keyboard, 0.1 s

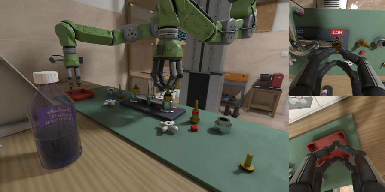R -357 157 699, 0 100 0, -49 0 87, 3, tips 18 -10 146, 18 9 146, -18 4 146, -18 -6 146. L 73 111 465, 0 100 0, 76 0 -65, 3, tips 19 10 146, 18 -9 147, -18 -6 145, -18 5 146. Base. Camera 228, 0 30 95, 100 0 0

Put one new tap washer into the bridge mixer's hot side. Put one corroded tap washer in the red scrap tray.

R> d1 f3 w1 x3 L> f2 w1 x3
